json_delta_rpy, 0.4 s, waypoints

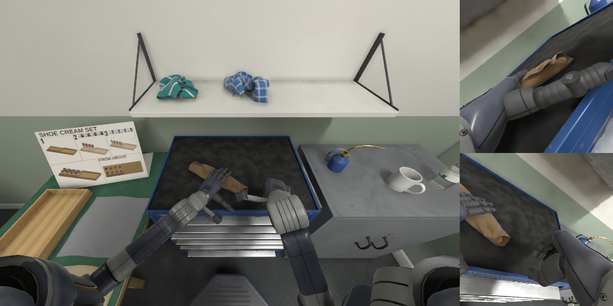R 381 -131 1036, 12 2 -99, 96 -27 11, 26, tips 15 26 125, 21 67 125, 4 67 125, -13 68 122, -27 70 109. L 473 46 922, 34 -21 -92, -82 41 -40, 96, tips 122 -1 32, 27 -144 96, 4 -153 102, -18 -145 97, -40 -126 81. Base. Head 0 46. Camera 112 0 1549, 70 0 -72, 0 -100 0

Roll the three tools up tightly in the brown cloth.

{"right": {"position": {"x": 0.3, "y": 0.1, "z": -0.1}, "thumb": {"thumb_x": 0.2, "thumb_y": 0.0, "thumb_z": 0.0}, "index": {"index_x": 0.0, "index_y": 0.1, "index_z": 0.0}, "middle": {"middle_x": -0.8, "middle_y": 0.3, "middle_z": 0.2}, "ring": {"ring_x": -0.1, "ring_y": 0.3, "ring_z": 0.2}, "little": {"little_x": 0.1, "little_y": 0.2, "little_z": 0.0}}, "left": {"position": {"x": 8.9, "y": -5.4, "z": -4.4}, "rotation": {"roll": 1.0, "pitch": 0.3, "yaw": 3.1}, "thumb": {"thumb_x": -0.2, "thumb_y": 0.8, "thumb_z": 0.0}, "index": {"index_x": -0.6, "index_y": 1.2, "index_z": 0.8}, "middle": {"middle_x": 0.0, "middle_y": 0.2, "middle_z": 0.2}, "ring": {"ring_x": -0.1, "ring_y": 0.2, "ring_z": 0.2}, "little": {"little_x": 0.1, "little_y": 2.8, "little_z": 3.6}}, "base": {"forward": 0.2, "left": 0.0, "turn_left": 0.0}}
